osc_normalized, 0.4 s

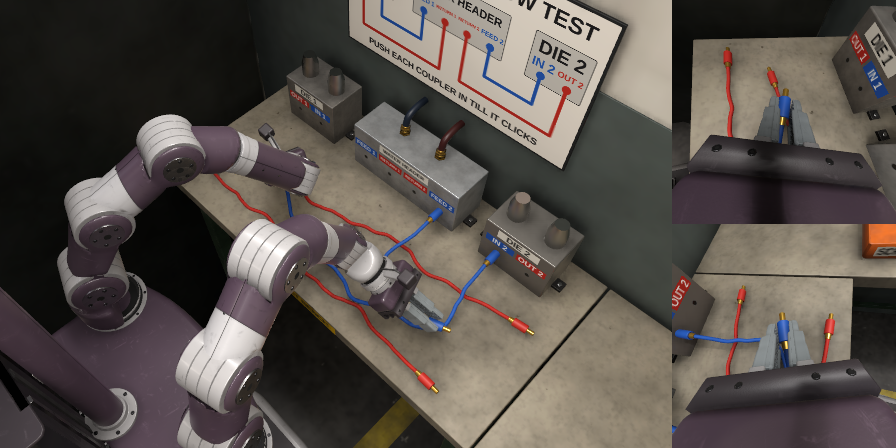R 464 -270 91, 27 -74 -62, -95 -33 -2, 16. L 506 232 93, 23 75 -62, 95 -30 0, 17. Base. Camera 41 -517 1117, 36 43 -83, 72 -69 -4

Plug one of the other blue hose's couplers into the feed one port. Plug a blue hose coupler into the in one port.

[0.352, 0.481, 0.020, -0.008, -0.002, 0.471, 1.00, 0.287, 0.152, 0.017, 0.009, -0.008, -0.454, 1.00, 0.000, 0.000, 0.000]
